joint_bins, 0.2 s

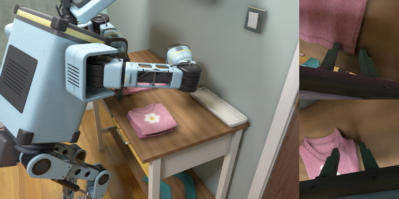R joints 110 43 -86 97 72 -68 80, 607 -194 28, 34 17 -92, -35 -89 -30, 42. L joints 126 -13 -103 105 94 -91 95, 300 -72 26, 12 28 -95, -36 -88 -30, 42. Torso joints 367. Base. Camera -391 -940 659, 62 58 -52, 69 -73 1

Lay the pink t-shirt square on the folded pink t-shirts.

136 128 120 129 132 126 129 103 129 129 131 131 127 130 130 97 127 128 128 128
